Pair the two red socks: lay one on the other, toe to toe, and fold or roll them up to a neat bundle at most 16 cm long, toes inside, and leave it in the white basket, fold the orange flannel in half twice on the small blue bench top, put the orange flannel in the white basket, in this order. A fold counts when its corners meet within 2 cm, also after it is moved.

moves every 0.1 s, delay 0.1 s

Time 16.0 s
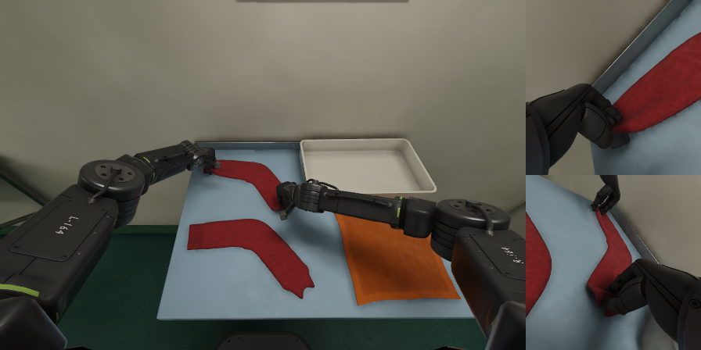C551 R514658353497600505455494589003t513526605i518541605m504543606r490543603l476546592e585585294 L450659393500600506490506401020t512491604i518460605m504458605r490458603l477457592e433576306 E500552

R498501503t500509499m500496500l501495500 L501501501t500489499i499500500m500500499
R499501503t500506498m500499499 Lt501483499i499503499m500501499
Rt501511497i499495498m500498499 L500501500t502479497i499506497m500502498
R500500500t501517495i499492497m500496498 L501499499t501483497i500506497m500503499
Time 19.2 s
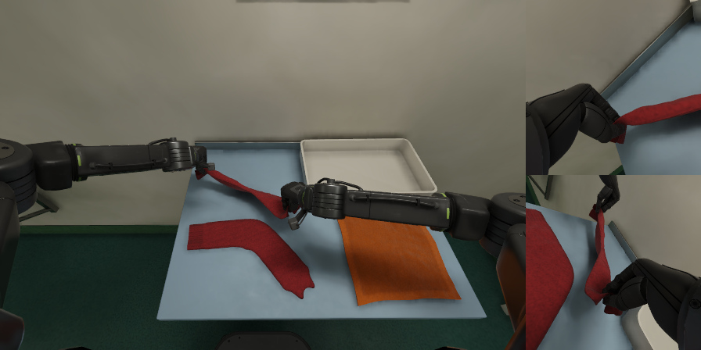C551 R517636335497600505449494586000t513530605i521540605m503540606r490538603l477540592e599575289 L451636370500600507496507400001t513476604i515462604m504463605r490462603l476460592e403557299 E500552

R526485447499491500500 L514484433499491500500e480497484
R529497447499491500500 L516496433499491500500e488506488
R527509448499491500500 L515508434499492500500e494514491
R516525451 L507525439499494500500e495521490
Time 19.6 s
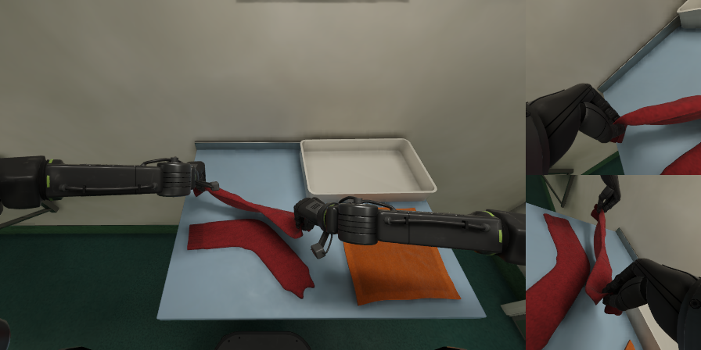C551 R525632318496600505442494581000t513530605i521540605m503540606r490538603l477540592e610571280 L455632349500600507506507400001t513476604i515462604m504463605r490462603l476460592e395556293 E500552

R504538454499496500500 L499538447499496500500e497525490
R493545458 L491546455e496527487
R488546462 L487546461e496525486
R487540466 L486541466e495521486
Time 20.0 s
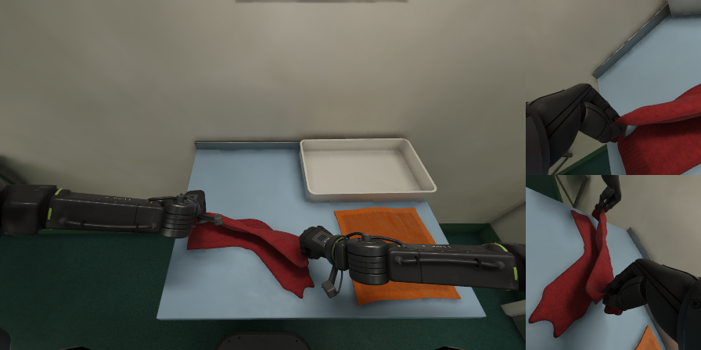C551 R526643304496600505438494578000t513530605i521540605m503540606r490538603l477540592e613575271 L454643333499600506510506401001t513476604i515462604m504463605r490462603l476460592e393563290 E500552

R488534470 L487535469e496518487
R490527475 L490527475
R492520480 L492521480
R495513487 L495513487
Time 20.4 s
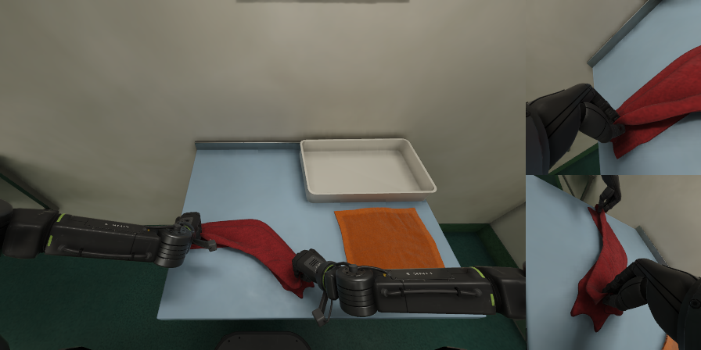C551 R522654295496600504438494578000t513530605i521540605m503540606r490538603l477540592e610584269 L451655324499600506510506401001t513476604i515462604m504463605r490462603l476460592e392570285 E500552

hold
hold
hold
hold
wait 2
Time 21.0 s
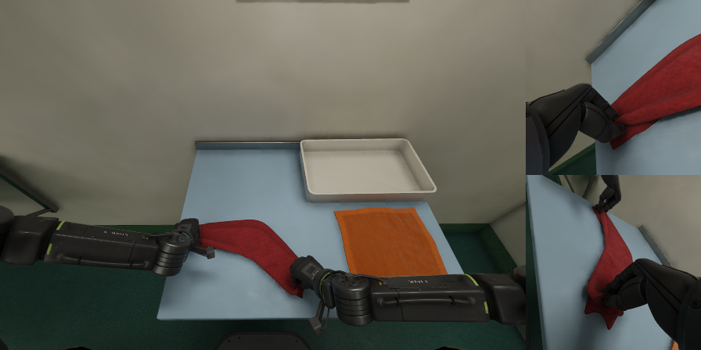C551 R522657293496600504438494578000t513530605i521540605m503540606r490538603l477540592e608587267 L450657322499600506510506401001t513476604i515462604m504463605r490462603l476460592e391572284 E500552

R501500499 L500499500
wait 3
Ri495492497 L500499498r500499500
R501499499t501508497i497501500m500504500r499508501l497507502 L501499496t501496499i502499500m499493501r499492501l498492502
R501499499501500500500t500489500i500516502m500519501r498522502l497520503 L501499495t500510501i502480504m499479503r498477502l498480503
Rt501476499i500530501m500528500r498534501l499531500 L501499494t500520501i502463503m500465502r499467500l501469500
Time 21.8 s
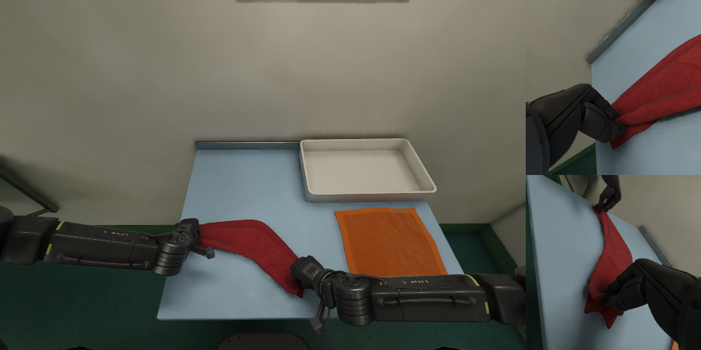C551 R522657293496600504438494578000t511530605i518542605m503543606r489543603l475544593e608587267 L450657321499600506510506401004t513476604i516461604m503459605r489457603l475456593e391571284 E500552

R501499499t501474499i500531499m500527499r500523499 L500499494t500520500i501467500m501474499r501472499l503473497
Rt500483499i498519497r502510498 L500499493r502485498
Rt500494499i499509498r502506498l502508498 L500499493m500493498r501494499l501493498
R501499499t500499500 L501499493l500495498
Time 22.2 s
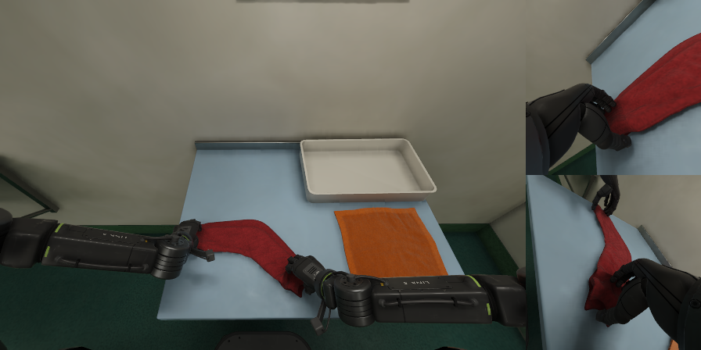C551 R522657293496600505438494578054t512505604i518572605m503572605r489570603l475571593e609587267 L450657320499600506510506401056t513496604i518426606m504429605r489426603l477427592e391572283 E500552

R501499499501500501500i500501500 L501499494
L501499494
L501499494m500499500
R501499500 L500499494
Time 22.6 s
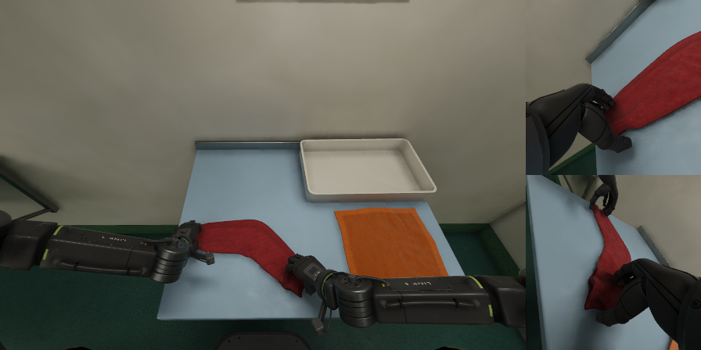C551 R522656293495600506438493578056t512505604i518574605m503574605r490574602l477575592e609586266 L450657318499600506510506401060t513497604i518424605m503425605r489425603l478425592e390572283 E500552

L500499494
R501499500 L500497494
R501499499 L500489495501500500500
R501499499501500500500 L499479497501501500500e494488499
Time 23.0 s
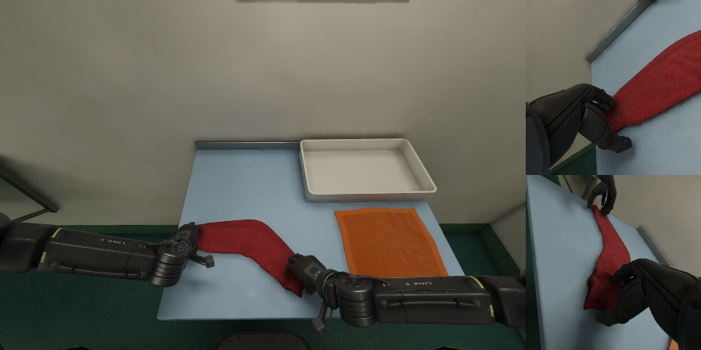C551 R523656293495600506438492578056t512505604i518574605m503574605r490574602l477575592e609586266 L450656316499600506510506401060t513497604i518424605m503424605r489425603l478425592e390572282 E500552

L493467498502502500500e485479493
R501500499 L484459498503504500500e477471483
R501503499 L468461497504506500500
R501507499 L454468496505508500500
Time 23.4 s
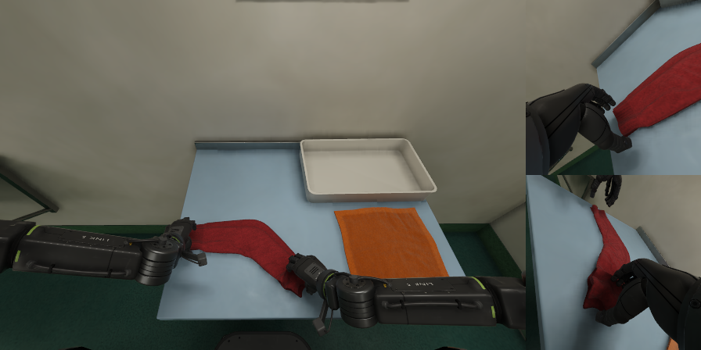C551 R523656293495600507438492578056t512505604i518574605m503574605r490574602l477575592e609586266 L447646316500600508508508401060t513497604i518424605m503424605r489425603l478425592e386567280 E500552

R500508498 L445478494506509500500
R500507499 L444483494506509500500
L448487495505508500500
L456490496504506500500
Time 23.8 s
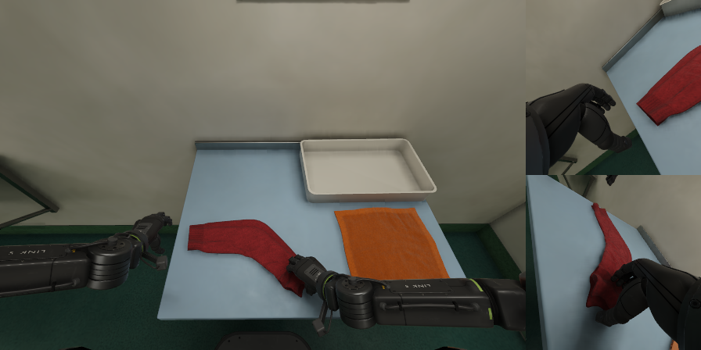C551 R523658293495600507438492578056t512505604i518574605m503574605r490574602l477575592e610587266 L431639315501599514498514401060t513497604i518424605m503424605r489425603l478425592e374557262 E500552

R501502499500500501500 L470494497503504500500
hold
Rm501500500
hold
